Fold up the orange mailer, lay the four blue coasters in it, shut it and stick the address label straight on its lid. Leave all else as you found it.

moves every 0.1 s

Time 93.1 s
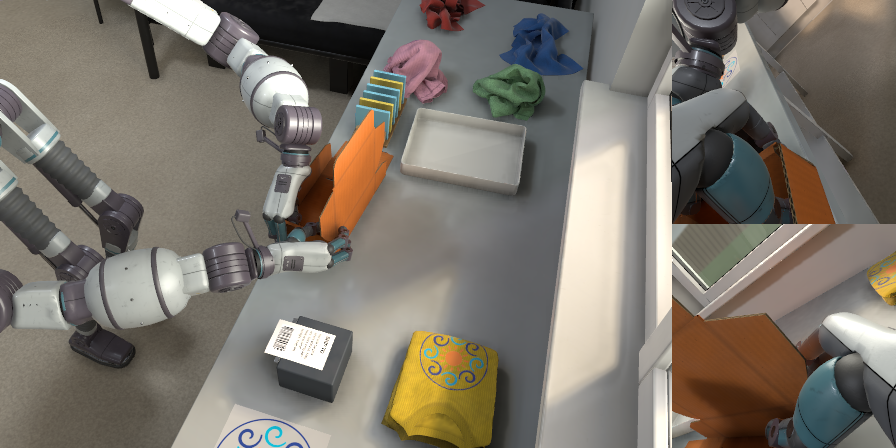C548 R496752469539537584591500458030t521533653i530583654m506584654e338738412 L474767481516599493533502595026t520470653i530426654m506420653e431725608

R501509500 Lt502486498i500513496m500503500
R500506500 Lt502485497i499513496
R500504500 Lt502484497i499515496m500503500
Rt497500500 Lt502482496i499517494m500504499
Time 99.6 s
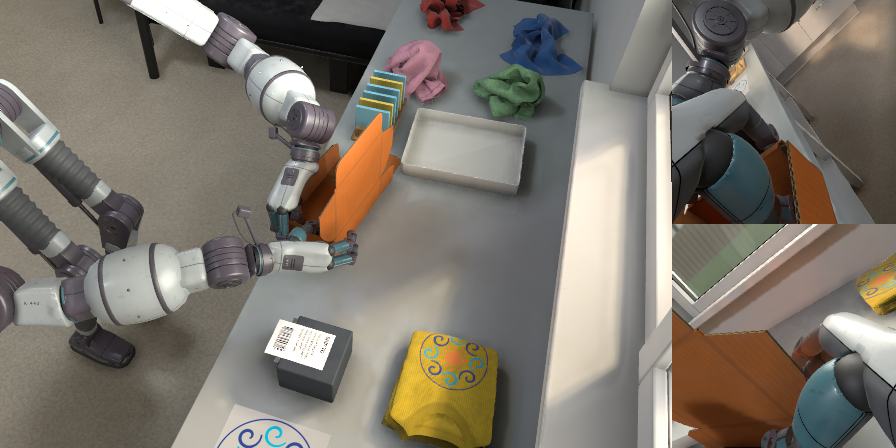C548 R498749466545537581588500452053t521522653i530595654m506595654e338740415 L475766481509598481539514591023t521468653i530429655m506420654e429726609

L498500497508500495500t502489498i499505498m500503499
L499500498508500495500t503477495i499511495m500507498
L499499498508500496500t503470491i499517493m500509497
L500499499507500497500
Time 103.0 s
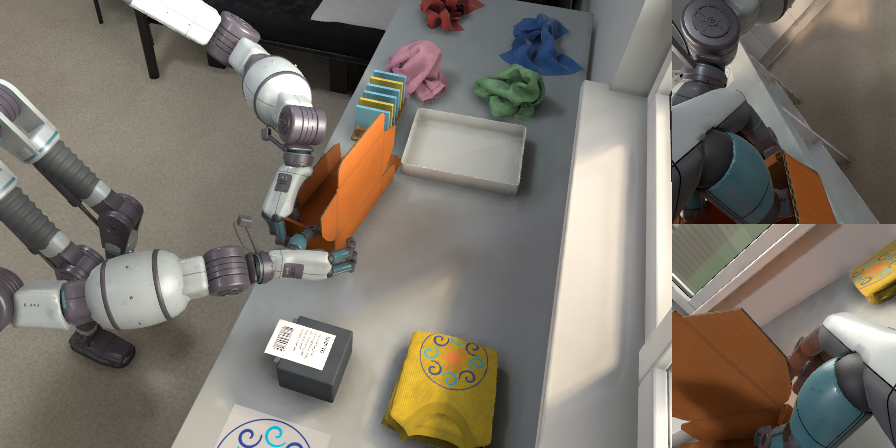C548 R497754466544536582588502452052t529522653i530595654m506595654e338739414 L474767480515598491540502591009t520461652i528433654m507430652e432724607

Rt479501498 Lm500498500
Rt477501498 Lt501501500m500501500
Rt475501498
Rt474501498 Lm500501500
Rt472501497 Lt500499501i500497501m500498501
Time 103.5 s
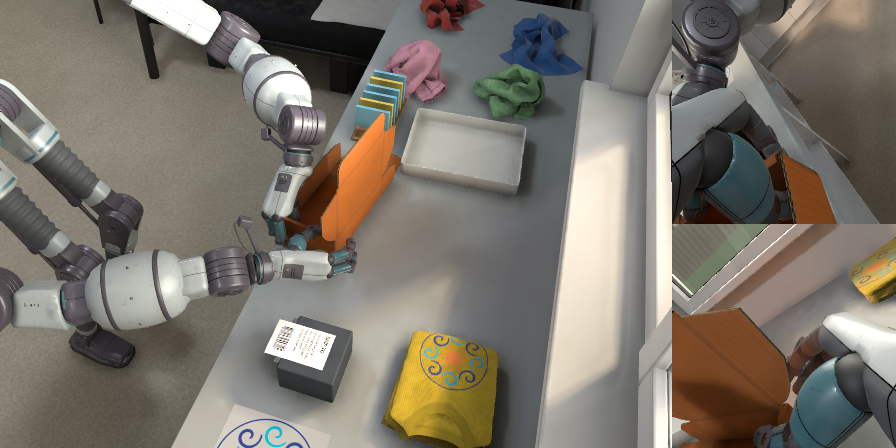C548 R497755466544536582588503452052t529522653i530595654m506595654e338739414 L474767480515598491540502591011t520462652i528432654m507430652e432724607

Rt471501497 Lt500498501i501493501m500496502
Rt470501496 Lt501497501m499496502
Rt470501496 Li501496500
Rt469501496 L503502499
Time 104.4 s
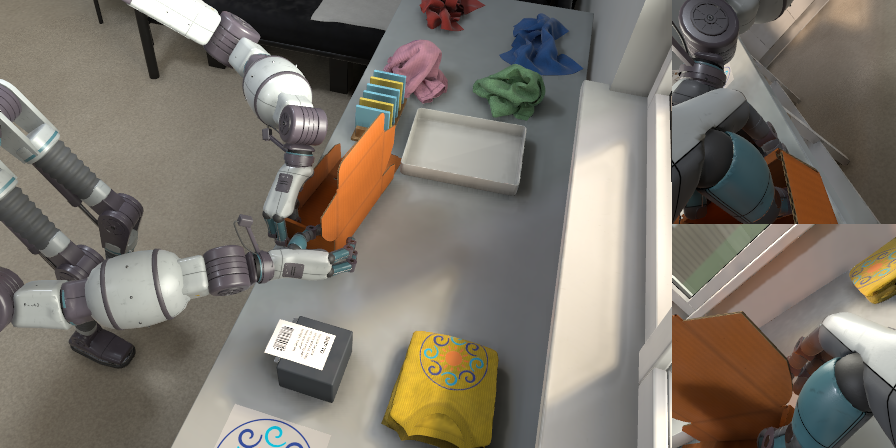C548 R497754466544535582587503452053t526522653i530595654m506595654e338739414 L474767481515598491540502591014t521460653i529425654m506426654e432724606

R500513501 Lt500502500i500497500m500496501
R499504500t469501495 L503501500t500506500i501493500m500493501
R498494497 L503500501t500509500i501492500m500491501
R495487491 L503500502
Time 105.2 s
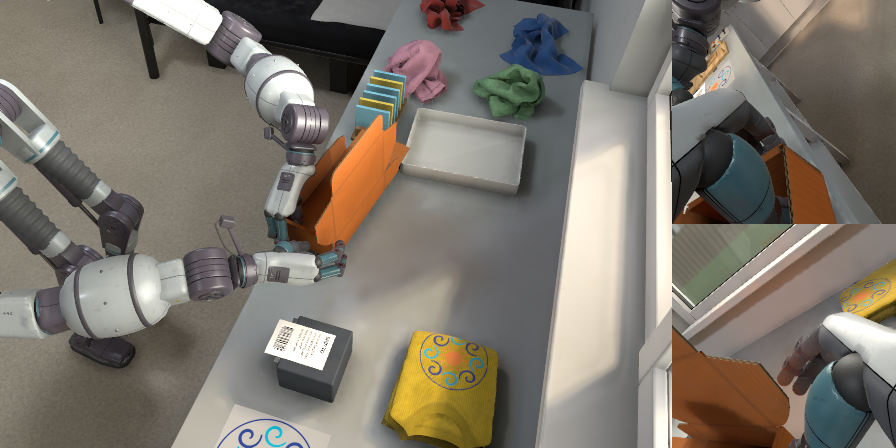C548 R491743454545537581587501451051t495523649i530595654m506595654e331734406 L475766481515598491540502591033t521470653i530416654m506416655e432724607

R483484469t525499504e482479474
R490492484t522499503e490488486 Lt501502501
Rt511500501e497496495
Lt501501501
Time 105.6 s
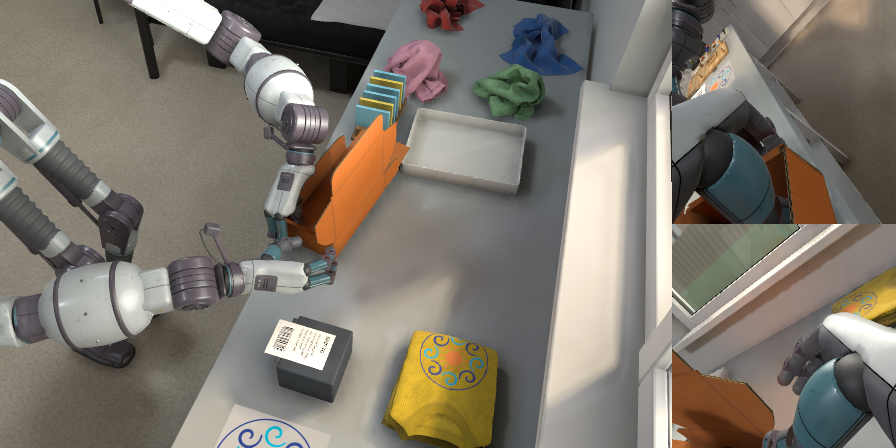C548 R487739448545537581588500452053t521522653i530595654m506595654e326729399 L475766481515598491540502591033t521469653i530416654m506416655e432724607

hold
hold
L500503499506502497500t501500500m500502499
L500503498510503494500t500495500i500504500m500505500
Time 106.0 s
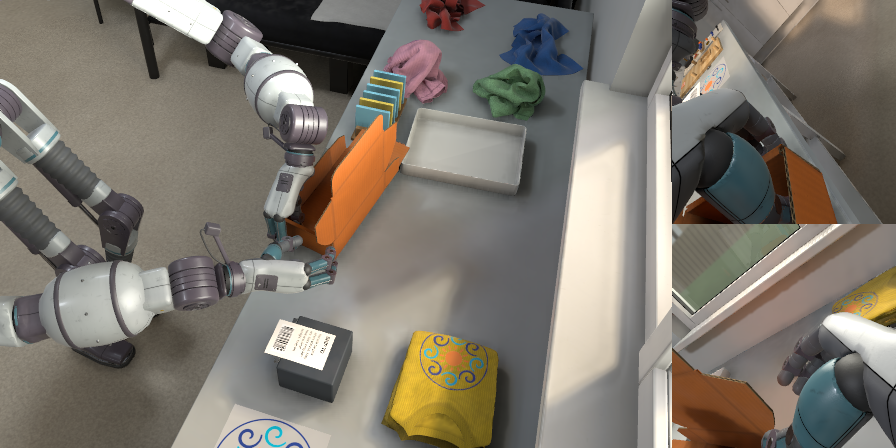C548 R487739448545537581588500452053t521522653i530595654m506595654e327729399 L475767481518598496542496591032t522469654i530416654m506417654e433723606

L501502497508503495500t500495500m500505500
Lt500494500i500504500m500505500
Lt500495500i500504500m500506500
R500500500 Lt500495500i500504500m500505500
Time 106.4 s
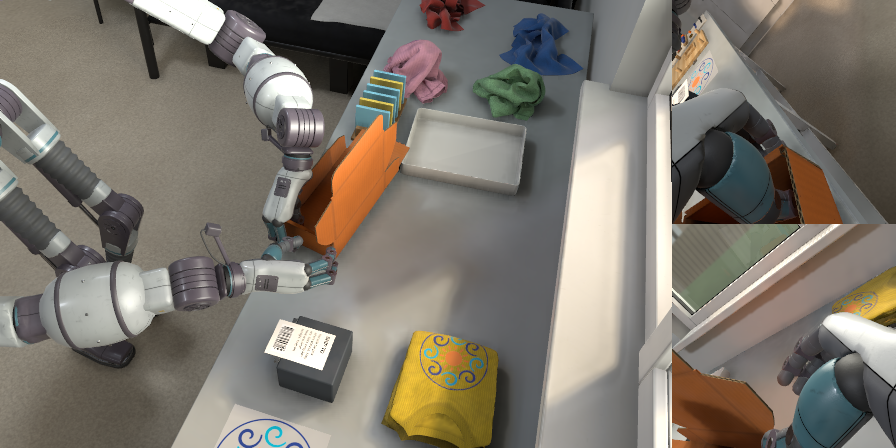C548 R487740448545537581588500452053t521522653i530595654m506595654e327729399 L476767481521598501543490590019t522462654i530422654m506424655e436721603

L499500500t500495500i500504500m500505500
Lt500495500i500504500m500506500
Lt500495500i500504500m500505500
Lt500499500i500505500m500501500
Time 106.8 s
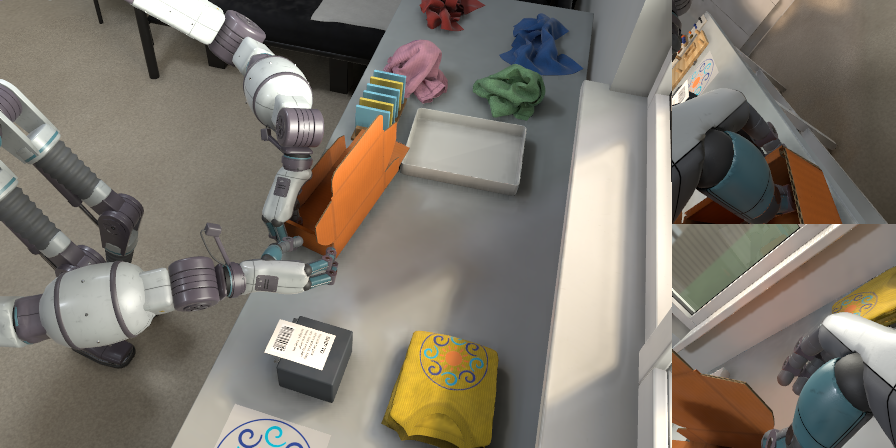C548 R487740447545537581588500452053t521522653i530595654m506595654e327728399 L475767481521598501543490590010t522458654i530426655m505429655e436721603

Li500505500
Li500505500
Li500505500
Lt500498499i500501500m500502499
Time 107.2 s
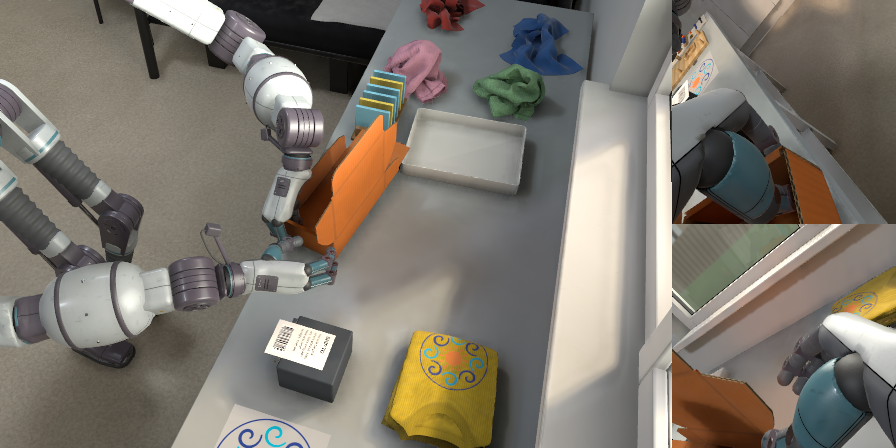C548 R487740447545537581588500452053t521522653i530595654m506595654e327728399 L475767481521598501543490590008t521459654i530431655m506428655e436721603

Lt501489497i500504498m500504498
Lt502481494i500509496m501506497
L499500501t502476491i499513494m501508496
Lt502478492
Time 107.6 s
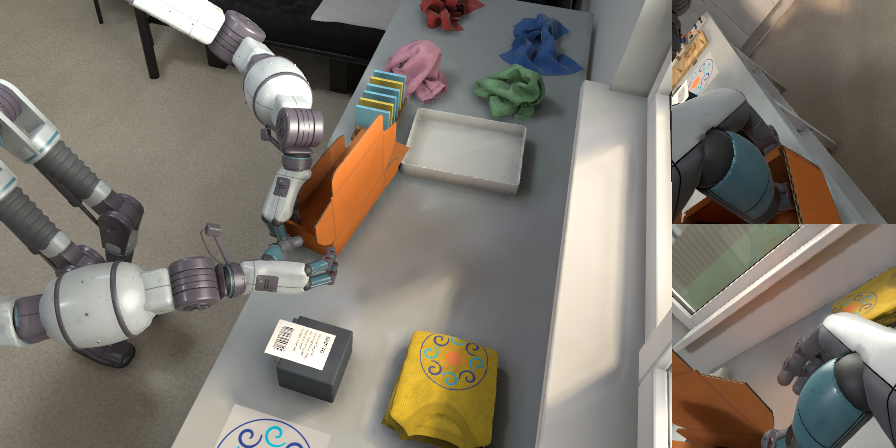C548 R487740447545537581588501452053t521522653i530595654m506595654e327729399 L475767481521598501543490590004t522455653i529432654m506429654e435721604

Li499513495m500508497
L499500500
hold
hold
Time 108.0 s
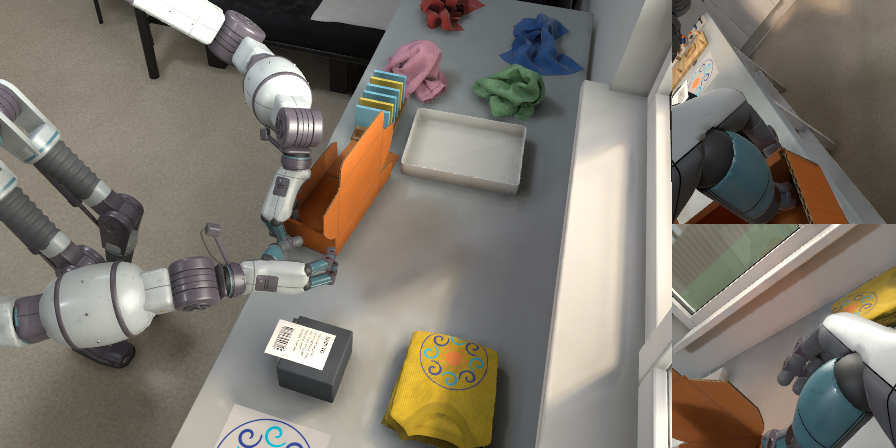C548 R487740447545537581588500452053t521522653i530595654m506595654e327729399 L475767481521598500543490590004t522455653i529431654m506431654e435721604

R504500480501499499500 L498499489500498500500
R507499459501498499500 L495499478500497500500
R509498446502498499500 L493499472500497500500
R509498447502498499500 L493500473500496500500
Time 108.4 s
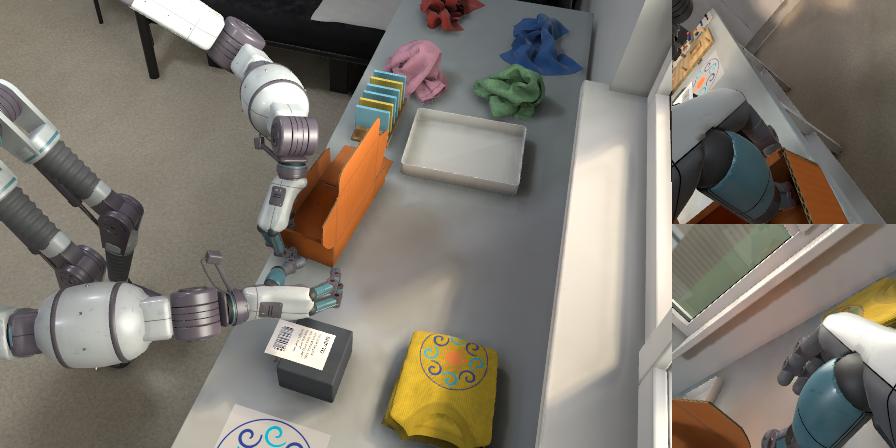C548 R490739431543535583589500454053t521522653i530595654m506595654e328724394 L473767472520598501540491591004t522456653i529431654m506431654e436723598

R509498452501497499500 L493499474500496499500
R510497456501496500500 L494498475500496499500
R510499460501496500500 L494499474500497500500
R511500464500496500500 L494499472499497500500e501501479
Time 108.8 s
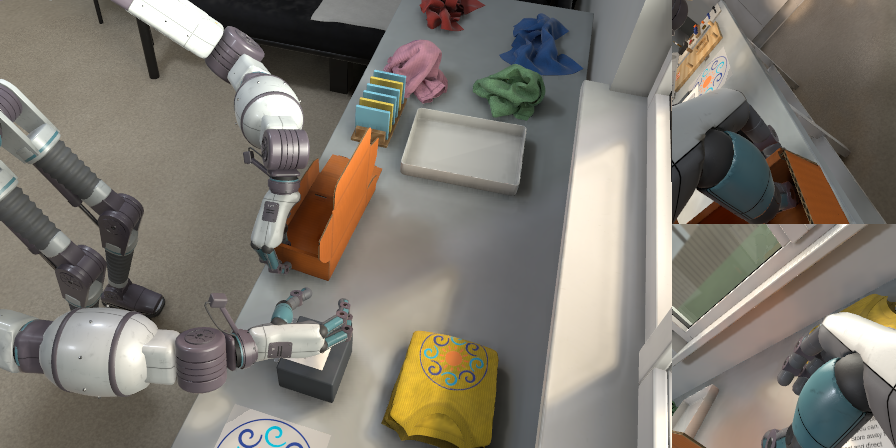C548 R494739413538533586591500460053t521522653i530595654m506595654e335724396 L470766461520598502535491593004t522456653i529432654m506431654e435724588

R511500467499495500500 L493499471497496501500e499502481
R511499468500495500500 L494499471496495501500
R511500468500495500500 L493500471495496502500
R510500469499495500500 L493500471495496501500
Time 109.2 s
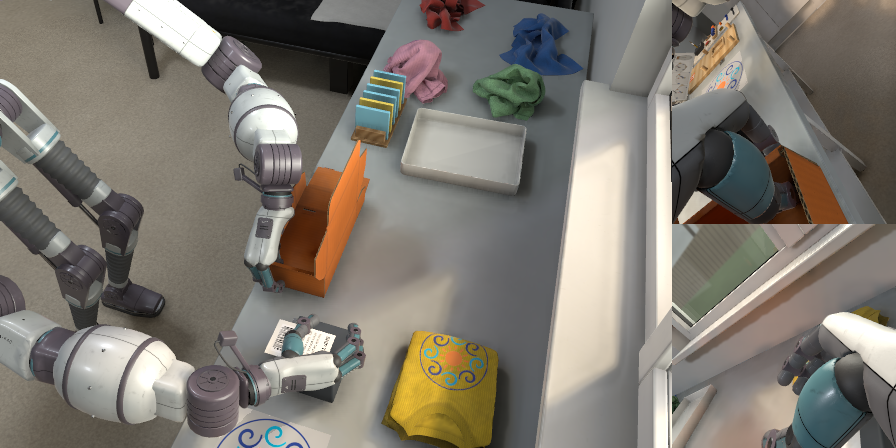C548 R498739399531533589594500467053t521522653i530595654m506595654e348721397 L467766449517599498529497596004t522455653i529431654m506431654e434725580

R507500481 L494500474496496501500
R502500493 L494500476497496501500
L494500478498497500500
L494500480498497500500
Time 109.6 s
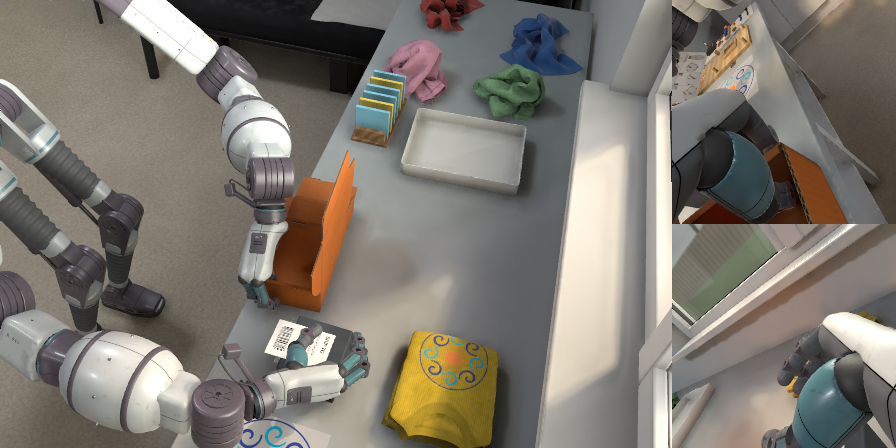C548 R499739396530534589595500468053t521522653i530595654m506595654e353718397 L465766438516599495524501597004t522455653i529431654m506431654e432727572

L496503487
L499506494
L500505499t500479492i500515494m501506497
hold
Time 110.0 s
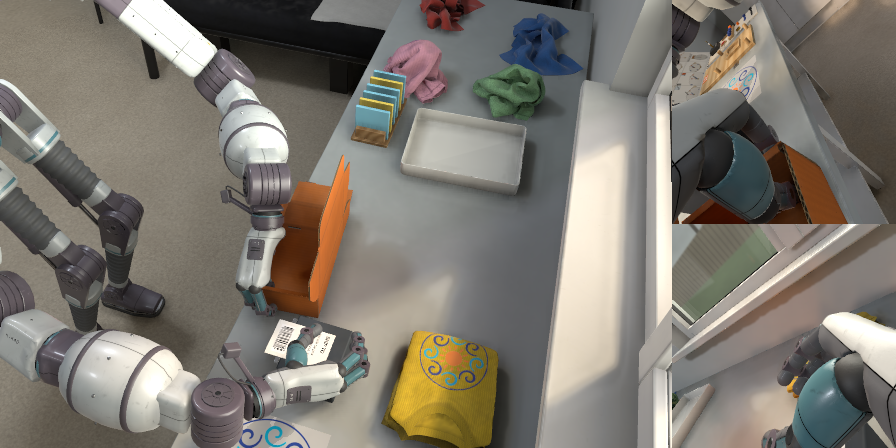C548 R499738396530534589595500468053t521522653i530595654m506595654e352718397 L464767436516599494522502597004t522455653i529431654m506431654e431728569

hold
R502501509501499500500
R504501519501497500500
R505501525500496500500
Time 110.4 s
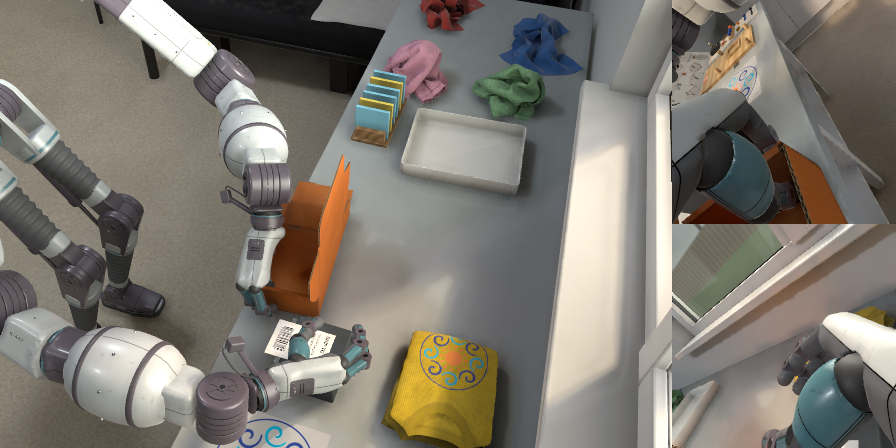C548 R500739401527533590596500471053t521522653i530595654m506595654e353719398 L464767436516598494522502597004t522455653i529431654m506431654e431728569

R504500525499497500500
R503500524500497500500e501501502
R503500523500497500500
R504500523500497500500
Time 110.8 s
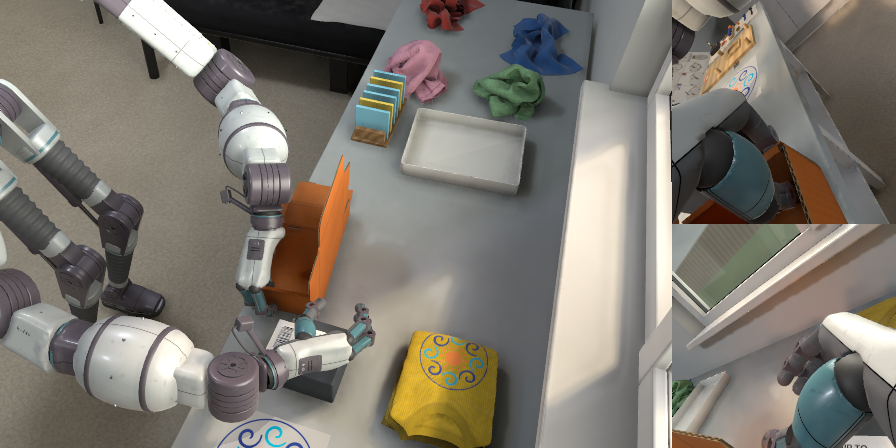C548 R501738412524534591597500475053t521522653i530595654m506595654e354720400 L464767436516598494522502597004t522455653i529431654m506431654e431727569

R501502523500497501500
R489501518
R474500511500499500500
R468500509
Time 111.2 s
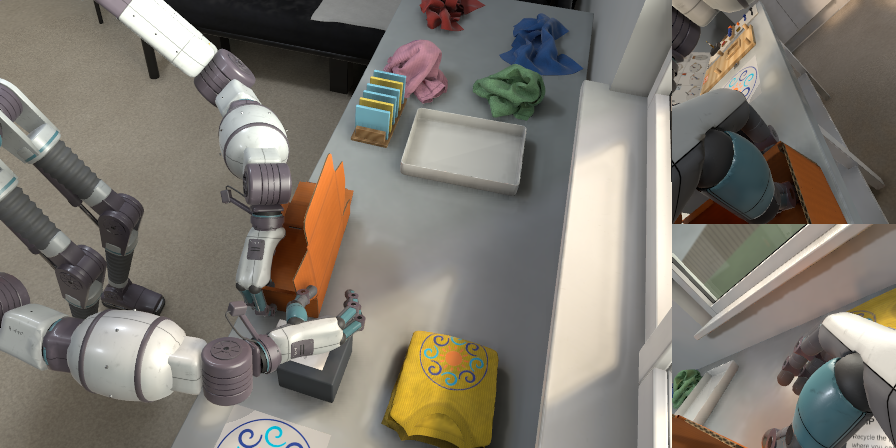C548 R494739419521535591597500477051t521523653i530595654m506595654e348723399 L464767436516599494522502597004t522455653i529431654m506430654e431728569

R471499510
R478501515
R485502519t501496500e481504497
R494502521t501493501e490503499 Lm500505498
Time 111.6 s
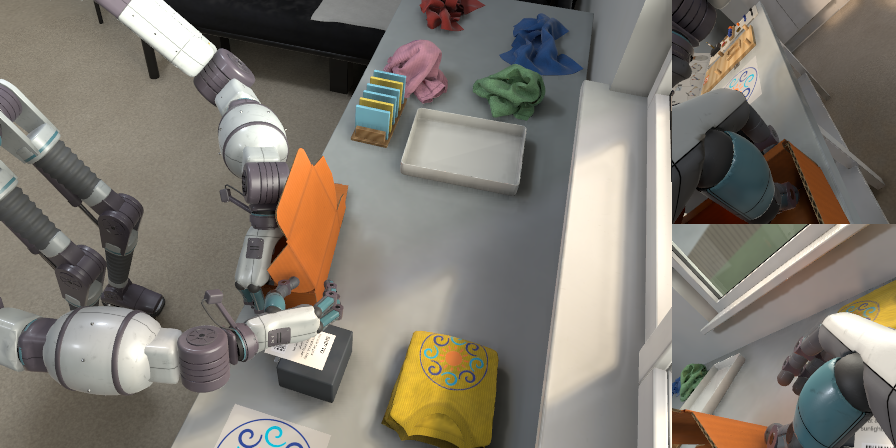C548 R486738425521535591597500477046t521528652i530595654m506595654e337725397 L464767436516598494522502597003t522456653i529432654m506432653e431728569

R502501521t501491501e499503502
R509501521t501489502e507503505
R515501521t502491501e513503507
R516501521t501494501e514503508
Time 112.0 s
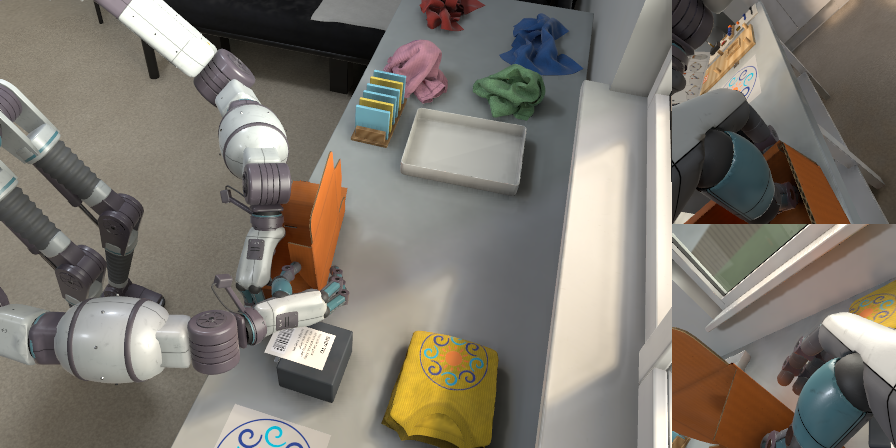C548 R490739433521534592597500478056t521518654i530595654m506595654e339726399 L464767436516599494522502597004t522456653i529432654m506431654e431728569

R514501519t501498500e512503507
R509500512t501500500e507502504
Rt501502500e502501501
Rt501503500
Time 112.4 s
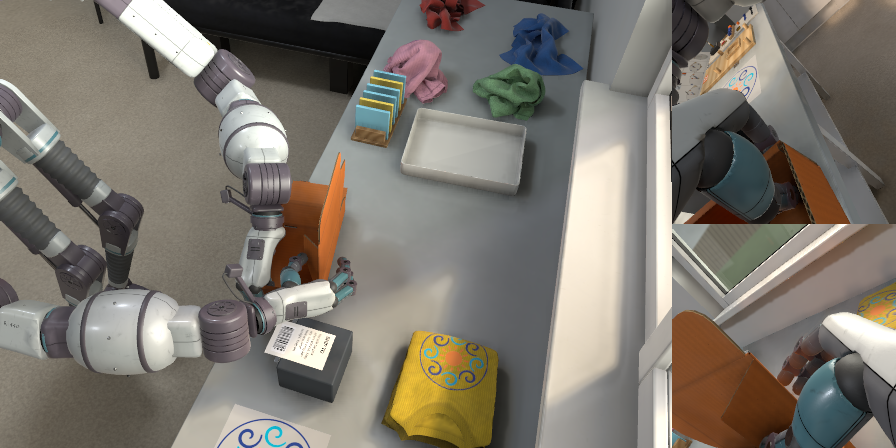C548 R493739437521534592597500478058t521517654i530595654m506595654e342727401 L464767436516599494522502597004t522456653i529432654m506431654e431728569

Rt501504500
Rt501504500 Lm500503499
Rt501501500i500499500m500498500
R500501501t500500499i500495500m500495500
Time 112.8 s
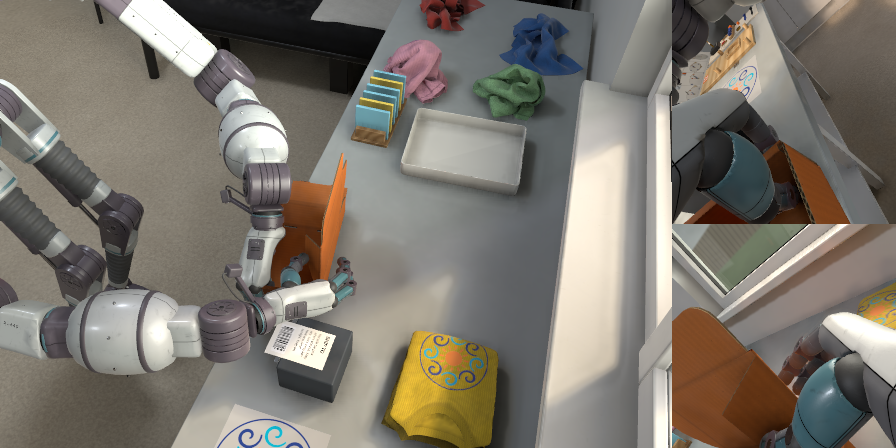C548 R493739437521534592597500478055t522519654i530594654m506594654e342727400 L464767436516599494522502597004t522456653i529432654m506431654e431728569

R498501501i500492500m500492500
R497501501i500490500m500490500
R497501501i500489500m500489500
R498502501t500503500i500501500m500501500
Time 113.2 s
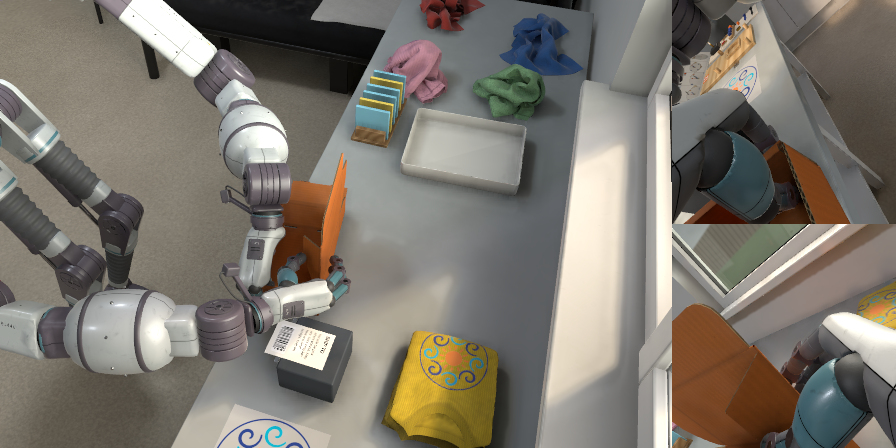C548 R491739438521534592597500477043t521518653i530582654m506582654e341727400 L464767436516599494522502597004t522456653i529432654m506431654e431728569

R498502501t500507500i500502499m500503499
R497501501
R497501502t500508500i500497500m500498500
Rt500506500
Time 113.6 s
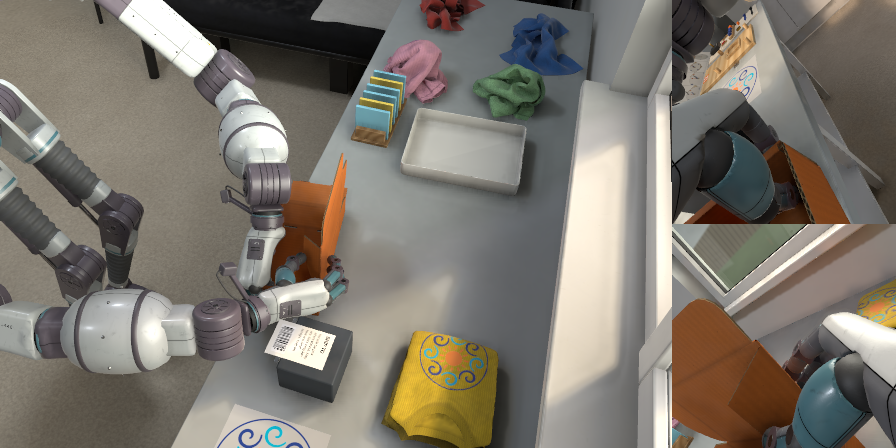C548 R490739438521534592597500477039t522525653i530584654m506585654e339727400 L464767436516599494522502597004t522456653i529432654m506431654e431728569

hold
Rt500504500i500497500m500497500
Rt500505500i500497500m500497500
Rm500497500
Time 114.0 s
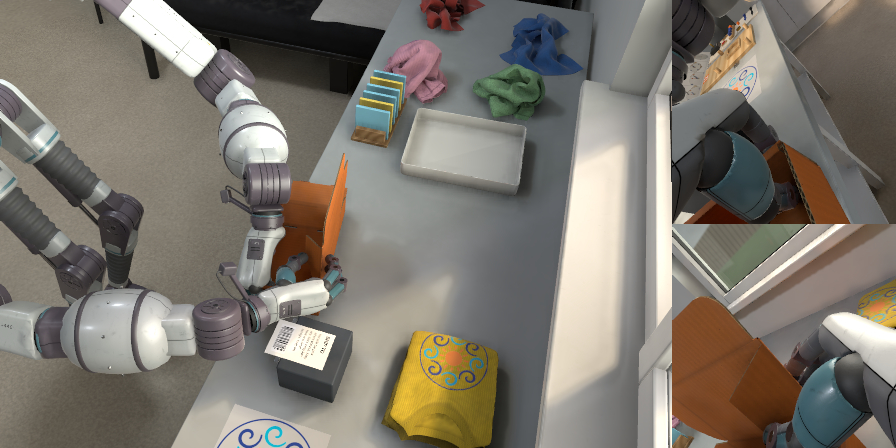C548 R490739439521534592597500478032t522528653i530581654m506581654e339727400 L464767436516599494522502597004t522456653i529432654m506431654e431728569

Rt500505500i500497500m500497500
Rt500505499i500496499m500497499
Rt500505499i500496499m500497499
Rt500506499i500495499m500497500
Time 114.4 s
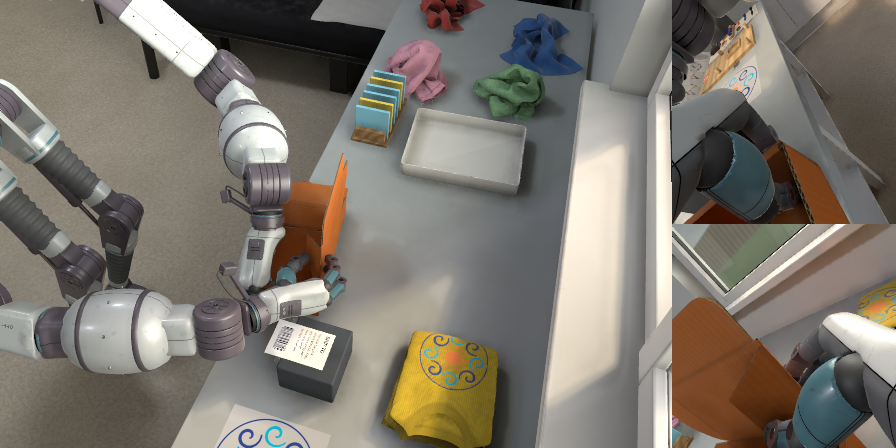C548 R490739439521534592597500477027t522531653i530578654m506579654e339727400 L464767436516599494522502597004t522456653i529432654m506431654e431728569

Rt500506499m500497500
Rt500507499i500495499m500497500
Rt501508499i500495499m500496499
Rt501508499i500494499m500496499
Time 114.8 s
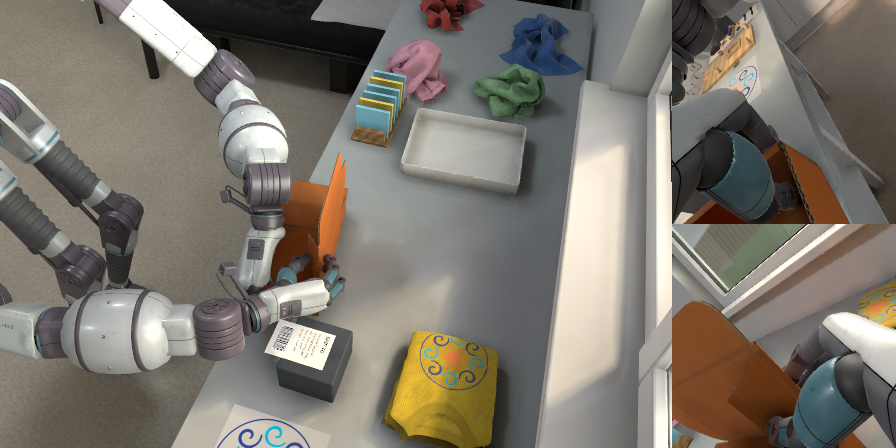C548 R490739438521534592597500477019t522536652i530575654m506576654e339727400 L464767436516599494522502597004t522456653i529432654m506431654e431728569

Rt501508498i500494499m500495499
Rt501508498i500493499m500495499
Rt500506499 Lt499479493
Rt500503500i500497500
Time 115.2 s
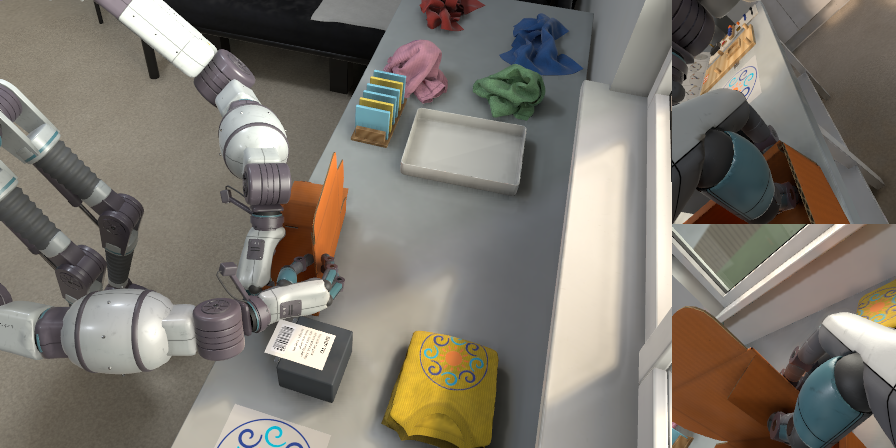C548 R490739438521534592597500477011t522540652i530571653m506572653e340727400 L464767436516599494522502597004t522456653i529432654m506431654e431728569

Rt500501500m500498500
Rt500499500i499500500m500499500
hold
Rt500501500i500499500m500500499
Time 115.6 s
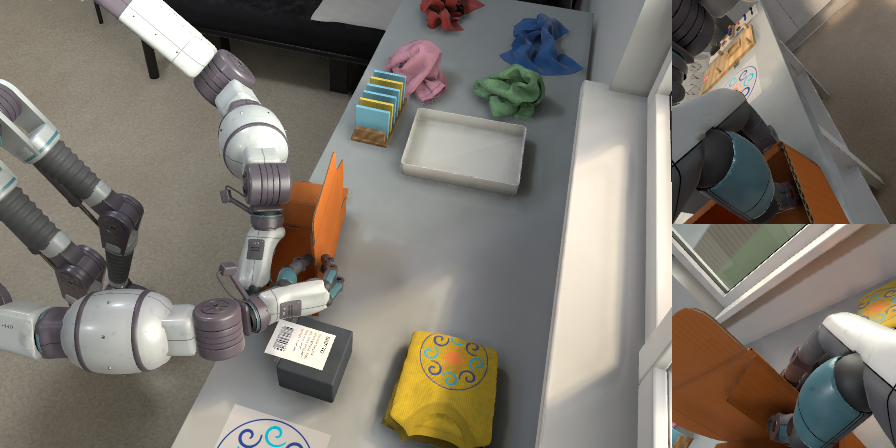C548 R490739438521534592597500477014t522538652i529571654m506573654e339727400 L464767436516599494522502597004t522456653i529432654m506431654e431728569

Rt500501500i501500500
Rm500501500
Rt500499500i500501500m500501500
Ri500502500m500502500
Rt500496500i500504500m500504500
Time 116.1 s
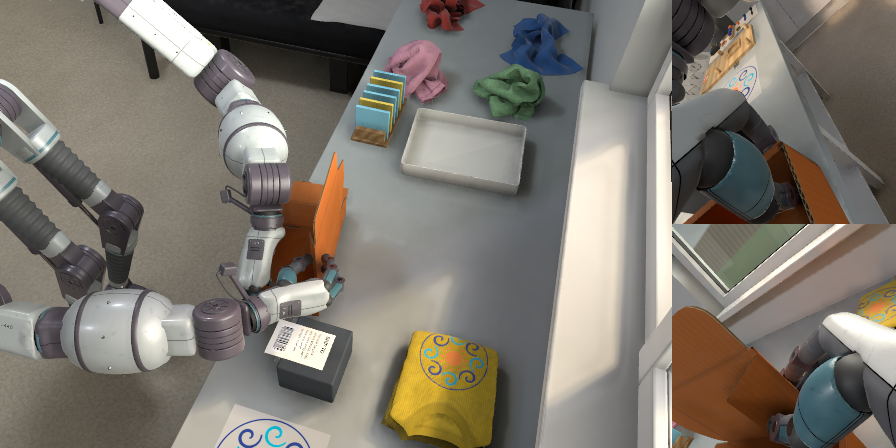C548 R490739438521534592597500477016t522537652i530573654m506574654e339727400 L464767436516599494522502597004t522456653i529432654m506431654e431728569

Rt500491500i500512500m500511500
Rt500486501i500518500m500513501
Rt500483500m500512501
Rt501486500i500508500
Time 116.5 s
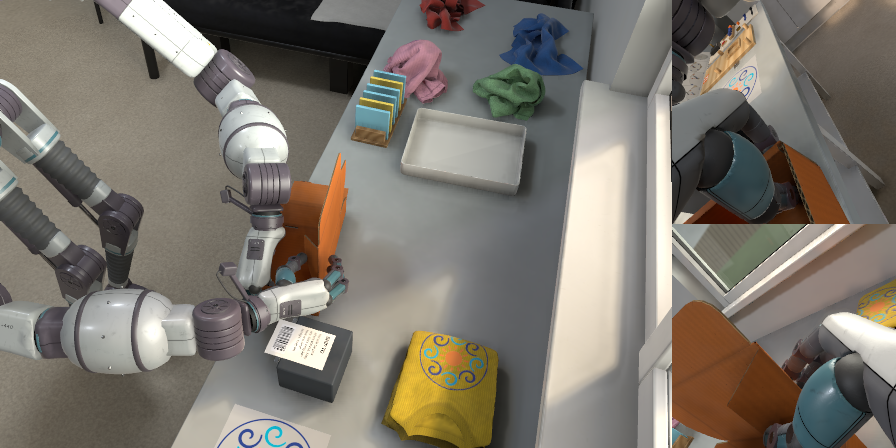C548 R490739439521534592597500477045t521524653i530590654m506588654e339727400 L464767436516599494522502597004t522456653i529432654m506431654e431728569

Rt501491499m500504500
R500500497t501495500
R497499488t500499500
R494498479t500502500
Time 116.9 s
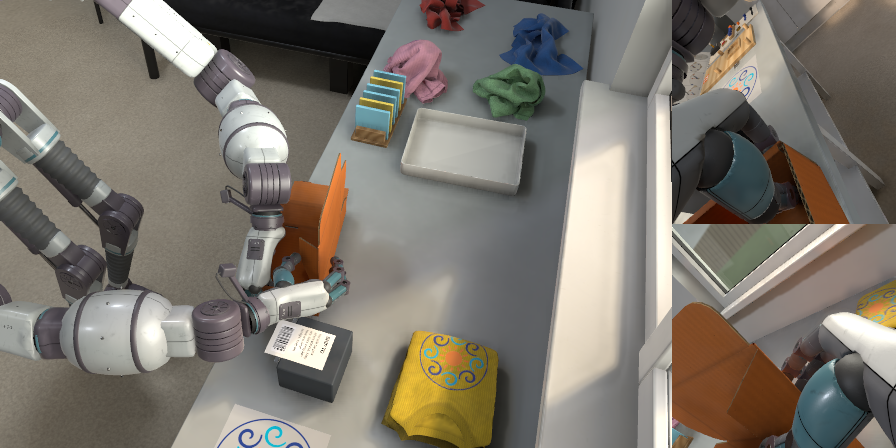C548 R490739437521534592597500477057t522514653i530592654m506591654e339727400 L464767436516599494522502597004t522455653i529432654m506431654e431728569

R492497475t500504500
R492496474t500505501
R491493468498500501500t500506501
R489489461496500501500e491482482
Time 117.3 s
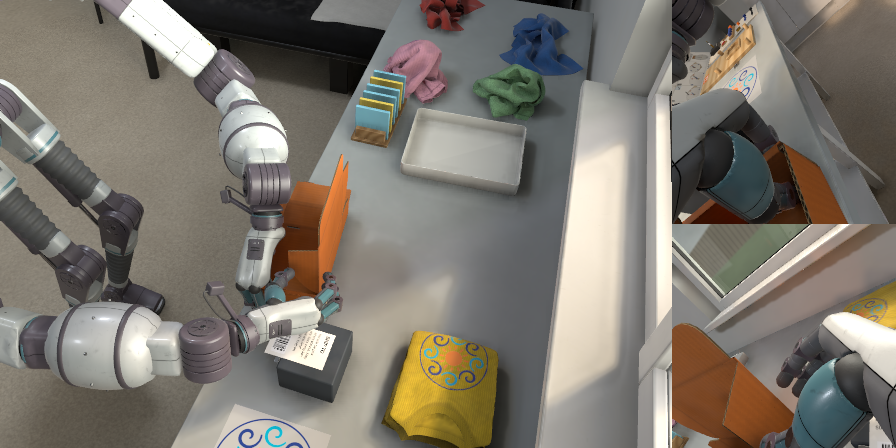C548 R486737425521535591597501477052t522519653i530592654m506591654e336724396 L464767436516599494522502597004t521455653i529432654m506431654e431728569

R484485458494500501500t500504500
R476486460492500502500t500503500
R463489469488500503500t500503500
R459492479487500503500
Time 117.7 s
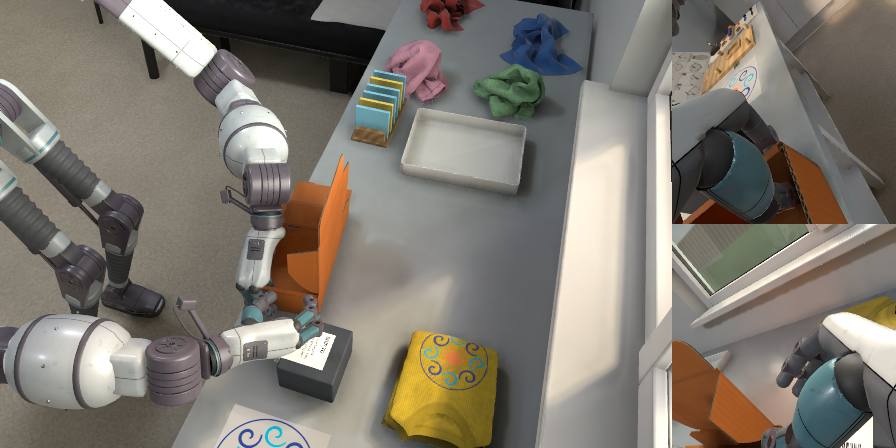C548 R475732409520547586597500477048t522523653i530592654m506591654e327715387 L464767436516599494522502597004t521455653i529432654m506431654e431728569

R473496490
R492499497498499501500
R502502501
hold
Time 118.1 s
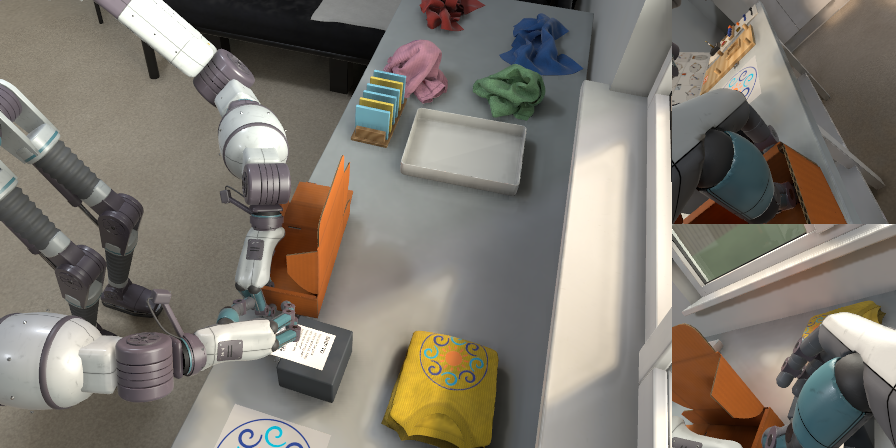C548 R469731407519553583597500477047t522524653i530592654m506591654e320710383 L464767436516599494522502597004t521455653i529432654m506430654e431728569

Li500516493
Lt499482494i500514494
Rt499503500i500497500m500497500 L501502501t500492498i500506498m500502500
Rt500504499i500499500m500499500 L501500501t500500499i499500500m500499500
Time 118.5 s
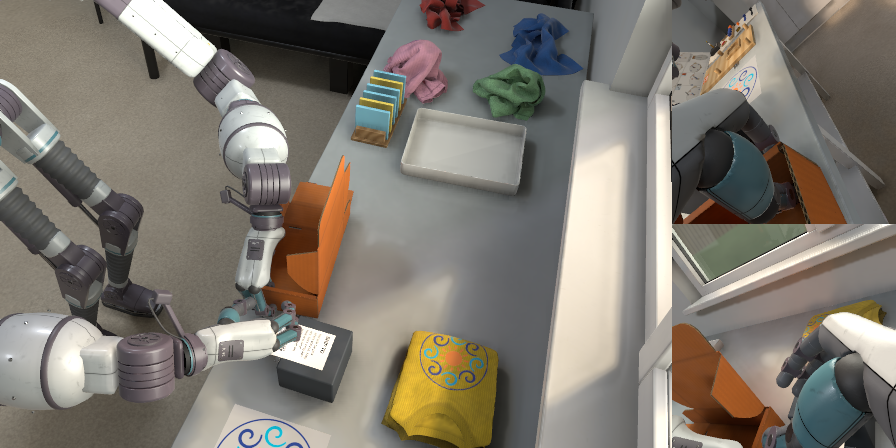C548 R469731407519553583597500477046t522525653i530591654m506591654e320711383 L464767436516599494522502597004t521456653i530431654m506430654e431728569

Rt499500500i500501500 Lt500501500i499499500
Rt500501500i500499500m500499500
Rt500505500i500497500m500498500 L500500500t499500500i500499500m500499500
Rt500499500i500501500m500500501 Lt500501500i500498500m500498500
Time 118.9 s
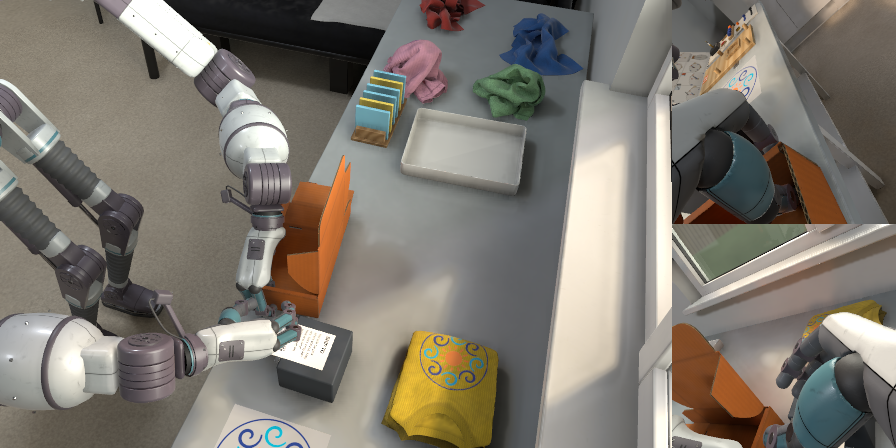C548 R469731407519553583597501477041t521527653i530589654m506589654e320711383 L464767436516599494523502597008t521458653i529429655m506429654e431728569

Rt500501500i500499500m500499500 Lt500505500i500493500m500493500
Rt500499500 Lt500510500i501490500m500490500
L499488501t500512500i501488500m500489500
L497472501t500511500i501488500m500489500
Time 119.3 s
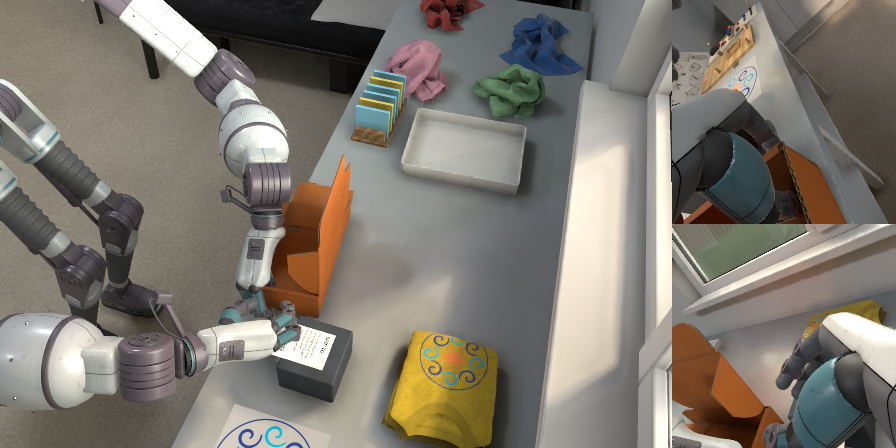C548 R469731407519553583597501477040t521528653i530589654m506588654e320711383 L464766436516599494523502597026t521466653i530420654m506419654e431727569

L497461501t500510500i500489500m500489500
L497460502500499500500t500509500i500490500m500490500
L497461510500493502500t500506500m500493500
L497461520500486504500
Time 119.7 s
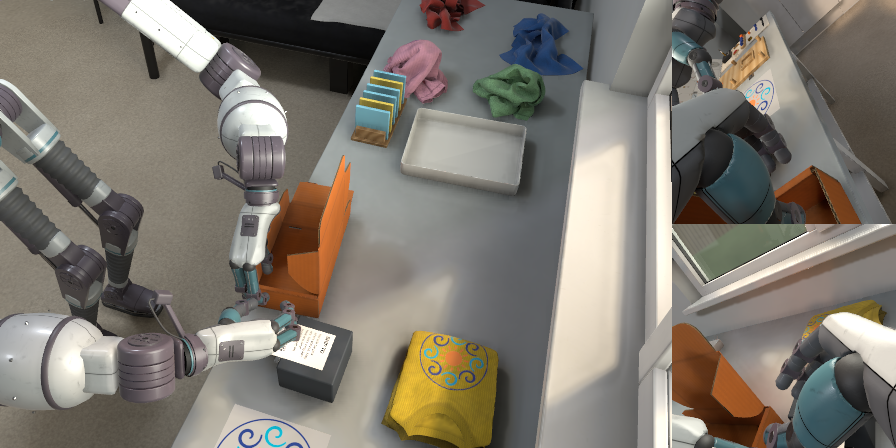C548 R469731407519553583597501477040t521528653i530588654m506588654e320711383 L463749438516599495519502598050t521477653i530407655m506407654e435723570

L498465533500478506500
R499499501 L500471545500470508500
R491499512492500502500 L500478552499466510500
R480497529480500504500 L500482554498465511500
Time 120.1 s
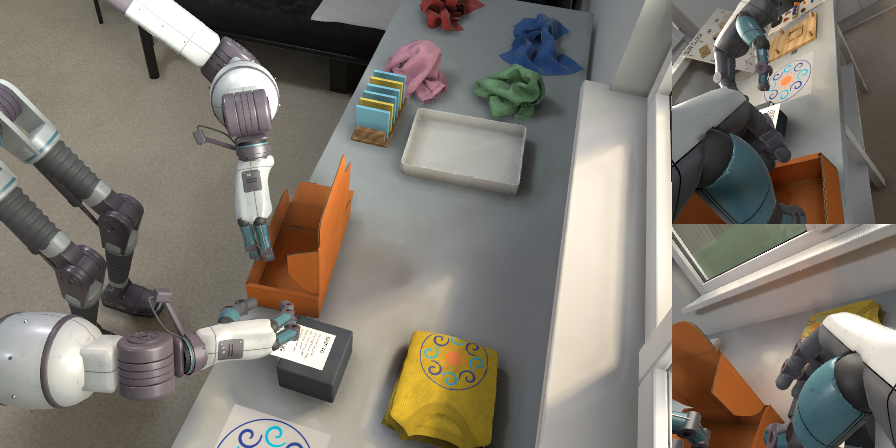C548 R467732408518556581597501477040t521528653i530588654m506588654e319709382 L462736455506600498479503598052t521478653i530406654m506406654e432727583

R473495540473500506500 L500489556496465512500
R471496544471500507500 L499497558493466513500
R476501548472501507500 L499506559489468514500
R483505552472501507500 L499511559487469514500
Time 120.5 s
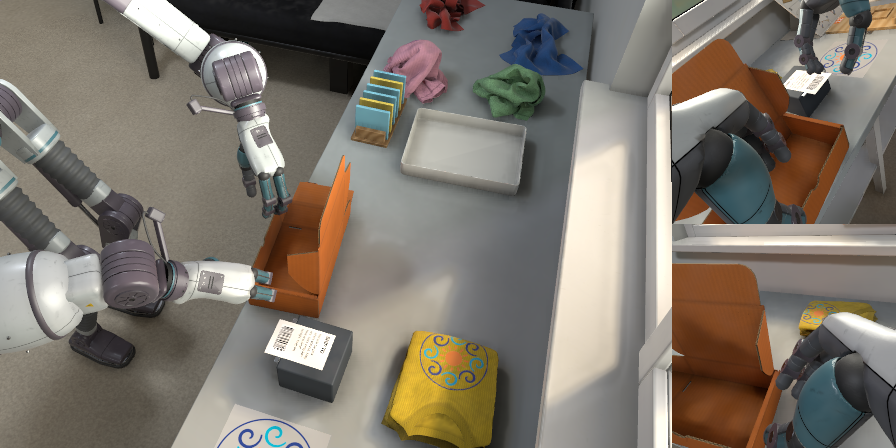C548 R456732425512584552597500476040t521528653i530588654m506588654e312695374 L461733478491599486435505576052t521478653i530406654m506406654e419737601

R495510553474502507500 L500515559486470514500
R506513553477503507500 L499517559485471514500
R512517555480504506500 L500523559483475513500e441508564
R514519556480504506500 L502529556481481512500e450487582
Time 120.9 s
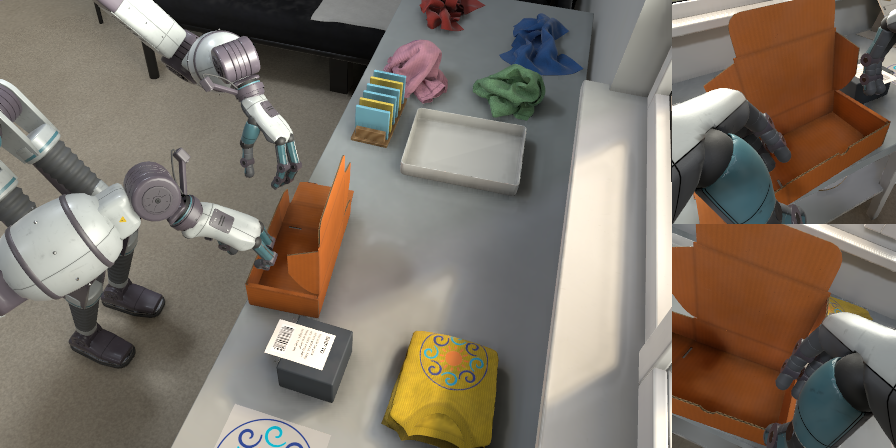C548 R456737446506598521596500471040t521528653i530588654m506588654e331707382 L460740502483589459409502542052t521478653i530406654m506406654e395745625

R513522549483503506500 L503534554480486510500e455473586
R510526537487502504500 L504536551479489508500e449475570
R506532523491501503500 L503529539483492506500e455485544
R502533511495501502500 L501514519491495503500e475494519
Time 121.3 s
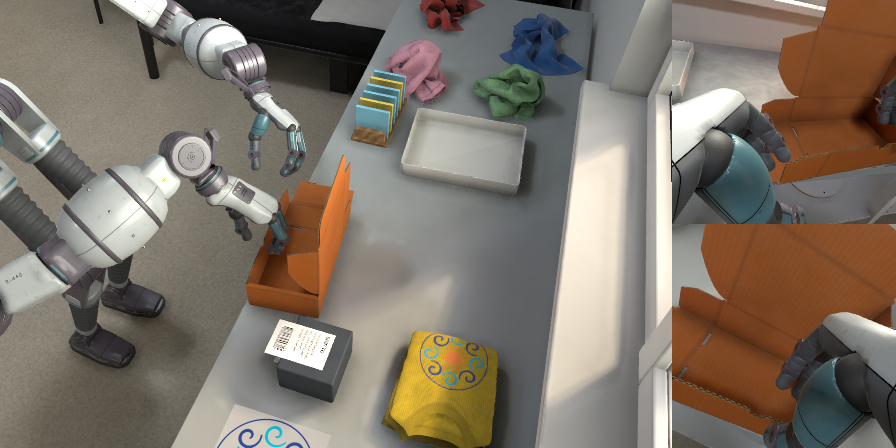C548 R460748462501600502595500468040t521528653i530588654m506588654e348717394 L462752521482572433404500526052t521478653i530406654m506406654e376736653

R501533503 Le492499504
R501534500 L500502499
R500526500
R499513501
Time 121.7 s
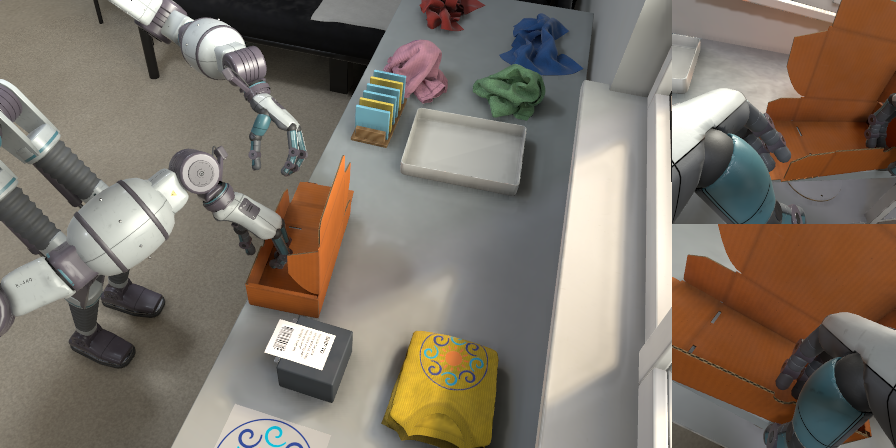C548 R460761462499600500594501467040t521528653i530588654m506588654e346721397 L462753522483571431403500524052t521478653i530406654m506406654e374736654

hold
hold
hold
Rt500503500i500498500m500497500 L500502499
